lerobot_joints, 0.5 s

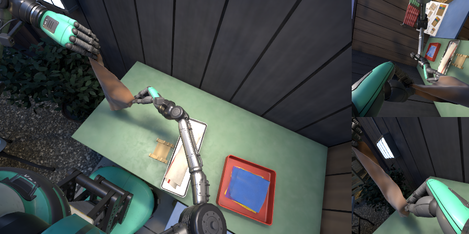R joints 57 47 -64 92 128 -40 -1, 491 -20 980, -39 79 -47, 88 48 7, 0, tips 13 42 125, 18 50 125, 4 48 126, -13 47 121, -27 49 109. L joints 58 39 -23 102 103 -82 -66, 491 100 1169, 42 -41 -81, 31 90 -30, 0, tips 13 -43 124, 20 -52 126, 4 -49 126, -12 -47 122, -27 -49 109. Torso joints 286. Base. Camera 238 -305 1560, 41 15 -90, 45 -89 5
{"right_j1.pos": 56.5, "right_j2.pos": 47.4, "right_j3.pos": -64.5, "right_j4.pos": 92.4, "right_j5.pos": 127.9, "right_j6.pos": -39.7, "right_j7.pos": -1.3, "right_grip.pos": 0, "right_thumb_x.pos": 13.3, "right_thumb_y.pos": 41.6, "right_thumb_z.pos": 125.5, "right_index_x.pos": 18.1, "right_index_y.pos": 49.8, "right_index_z.pos": 125.1, "right_middle_x.pos": 4.3, "right_middle_y.pos": 47.7, "right_middle_z.pos": 126.3, "right_ring_x.pos": -12.7, "right_ring_y.pos": 47.2, "right_ring_z.pos": 121.2, "right_little_x.pos": -27.5, "right_little_y.pos": 48.8, "right_little_z.pos": 109.0, "left_j1.pos": 58.4, "left_j2.pos": 39.3, "left_j3.pos": -22.9, "left_j4.pos": 102.5, "left_j5.pos": 102.7, "left_j6.pos": -81.9, "left_j7.pos": -65.8, "left_grip.pos": 0, "left_thumb_x.pos": 13.5, "left_thumb_y.pos": -43.3, "left_thumb_z.pos": 123.9, "left_index_x.pos": 20.3, "left_index_y.pos": -52.0, "left_index_z.pos": 126.1, "left_middle_x.pos": 3.8, "left_middle_y.pos": -49.3, "left_middle_z.pos": 126.1, "left_ring_x.pos": -12.5, "left_ring_y.pos": -47.3, "left_ring_z.pos": 122.0, "left_little_x.pos": -27.2, "left_little_y.pos": -48.8, "left_little_z.pos": 109.4, "t1.pos": 285.8, "forward.pos": 0.0, "left.pos": 0.0, "turn_left.pos": 0.0}

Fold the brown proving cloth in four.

{"right_j1.pos": 65.6, "right_j2.pos": 53.7, "right_j3.pos": -70.3, "right_j4.pos": 99.9, "right_j5.pos": 115.5, "right_j6.pos": -35.3, "right_j7.pos": 5.3, "right_grip.pos": 0, "right_thumb_x.pos": 17.3, "right_thumb_y.pos": 68.4, "right_thumb_z.pos": 115.2, "right_index_x.pos": 19.1, "right_index_y.pos": 35.5, "right_index_z.pos": 119.4, "right_middle_x.pos": 4.9, "right_middle_y.pos": 40.1, "right_middle_z.pos": 122.3, "right_ring_x.pos": -12.7, "right_ring_y.pos": 47.1, "right_ring_z.pos": 121.2, "right_little_x.pos": -27.3, "right_little_y.pos": 49.7, "right_little_z.pos": 109.0, "left_j1.pos": 53.0, "left_j2.pos": 43.9, "left_j3.pos": -21.6, "left_j4.pos": 109.7, "left_j5.pos": 95.6, "left_j6.pos": -75.8, "left_j7.pos": -66.1, "left_grip.pos": 0, "left_thumb_x.pos": 17.9, "left_thumb_y.pos": -63.6, "left_thumb_z.pos": 114.7, "left_index_x.pos": 19.5, "left_index_y.pos": -38.0, "left_index_z.pos": 120.5, "left_middle_x.pos": 4.7, "left_middle_y.pos": -41.3, "left_middle_z.pos": 122.1, "left_ring_x.pos": -12.5, "left_ring_y.pos": -47.2, "left_ring_z.pos": 122.0, "left_little_x.pos": -27.5, "left_little_y.pos": -49.5, "left_little_z.pos": 109.4, "t1.pos": 286.2, "forward.pos": 0.1, "left.pos": -0.1, "turn_left.pos": 0.0}
